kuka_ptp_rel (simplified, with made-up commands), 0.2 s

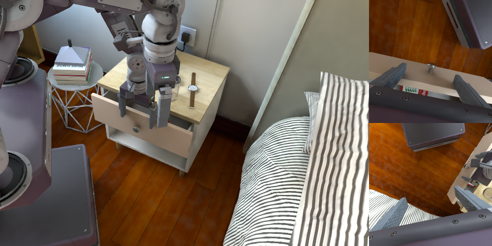R joints -15 20 89 0 71 15, 426 -89 375, 0 0 -100, 0 100 0, 110. L joints -9 48 108 1 23 57, 419 126 114, -1 -1 -100, -75 66 0, 110. Torso joints 260. Camera 282 -576 841, 30 63 -71, 94 -31 12

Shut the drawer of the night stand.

L: PTP_REL {A1 2.96, A2 1.37, A3 -3.83, A4 -0.04, A5 2.46, A6 -2.92}
